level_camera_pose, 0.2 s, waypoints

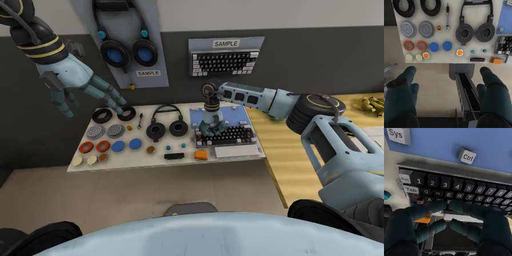R 98 515 321, 10 93 -36, 96 0 26, 4, tips 19 -10 109, 19 10 109, -19 10 109, -19 -10 109. L -265 256 250, 0 100 0, 100 0 8, 112, tips 19 66 131, 19 -66 131, -19 -66 131, -19 66 131. Camera 558, 0 82 57, 100 0 0
R525629330510593464596500526004t500500500i500500500m500500500r500500500 L434564313500600500600500508112t500500500i500500500m500500500r500500500

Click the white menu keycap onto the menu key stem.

R540628342527590466579500562014t500495500i500506500m500506500r500495500
